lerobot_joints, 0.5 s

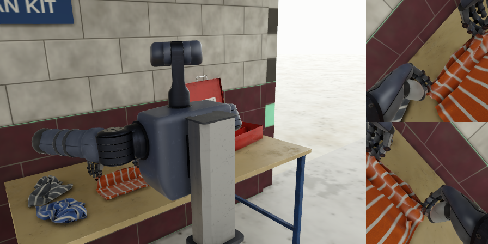R joints 62 33 -78 87 30 -54 52, 657 -118 70, 16 -1 -99, 96 23 15, 0, tips 17 44 122, 20 59 126, 4 56 125, -12 51 122, -28 53 109. L joints 87 28 -115 85 37 -40 76, 661 95 69, 16 0 -99, -95 27 -15, 0, tips 15 -47 121, 23 -56 126, 4 -55 125, -12 -50 122, -27 -51 109. Torso joints 731. Base. Camera -733 539 697, 79 -56 -25, -58 -81 -4
{"right_j1.pos": 62.4, "right_j2.pos": 32.9, "right_j3.pos": -78.2, "right_j4.pos": 87.0, "right_j5.pos": 30.5, "right_j6.pos": -53.9, "right_j7.pos": 52.4, "right_grip.pos": 0, "right_thumb_x.pos": 16.9, "right_thumb_y.pos": 43.8, "right_thumb_z.pos": 122.3, "right_index_x.pos": 20.2, "right_index_y.pos": 58.7, "right_index_z.pos": 126.1, "right_middle_x.pos": 4.1, "right_middle_y.pos": 55.8, "right_middle_z.pos": 124.9, "right_ring_x.pos": -12.3, "right_ring_y.pos": 50.5, "right_ring_z.pos": 121.7, "right_little_x.pos": -27.5, "right_little_y.pos": 52.7, "right_little_z.pos": 108.9, "left_j1.pos": 86.6, "left_j2.pos": 27.5, "left_j3.pos": -114.9, "left_j4.pos": 84.7, "left_j5.pos": 37.0, "left_j6.pos": -40.1, "left_j7.pos": 75.8, "left_grip.pos": 0, "left_thumb_x.pos": 14.9, "left_thumb_y.pos": -46.9, "left_thumb_z.pos": 120.8, "left_index_x.pos": 22.6, "left_index_y.pos": -56.1, "left_index_z.pos": 125.5, "left_middle_x.pos": 3.9, "left_middle_y.pos": -54.5, "left_middle_z.pos": 124.8, "left_ring_x.pos": -12.0, "left_ring_y.pos": -49.9, "left_ring_z.pos": 122.0, "left_little_x.pos": -27.4, "left_little_y.pos": -51.4, "left_little_z.pos": 109.3, "t1.pos": 731.2, "forward.pos": 0.0, "left.pos": 0.0, "turn_left.pos": 0.0}

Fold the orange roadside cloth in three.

{"right_j1.pos": 59.2, "right_j2.pos": 36.0, "right_j3.pos": -77.7, "right_j4.pos": 94.6, "right_j5.pos": 21.6, "right_j6.pos": -55.3, "right_j7.pos": 57.9, "right_grip.pos": 0, "right_thumb_x.pos": 19.0, "right_thumb_y.pos": 67.7, "right_thumb_z.pos": 110.2, "right_index_x.pos": 19.6, "right_index_y.pos": 39.6, "right_index_z.pos": 118.0, "right_middle_x.pos": 4.5, "right_middle_y.pos": 47.1, "right_middle_z.pos": 120.8, "right_ring_x.pos": -12.3, "right_ring_y.pos": 50.5, "right_ring_z.pos": 121.7, "right_little_x.pos": -27.5, "right_little_y.pos": 52.6, "right_little_z.pos": 108.9, "left_j1.pos": 84.3, "left_j2.pos": 31.1, "left_j3.pos": -112.8, "left_j4.pos": 92.5, "left_j5.pos": 25.3, "left_j6.pos": -45.6, "left_j7.pos": 83.0, "left_grip.pos": 0, "left_thumb_x.pos": 18.9, "left_thumb_y.pos": -66.6, "left_thumb_z.pos": 110.2, "left_index_x.pos": 19.6, "left_index_y.pos": -39.5, "left_index_z.pos": 118.3, "left_middle_x.pos": 4.7, "left_middle_y.pos": -48.1, "left_middle_z.pos": 121.4, "left_ring_x.pos": -12.1, "left_ring_y.pos": -49.8, "left_ring_z.pos": 122.0, "left_little_x.pos": -27.3, "left_little_y.pos": -51.3, "left_little_z.pos": 109.3, "t1.pos": 732.1, "forward.pos": 0.0, "left.pos": 0.0, "turn_left.pos": 0.0}
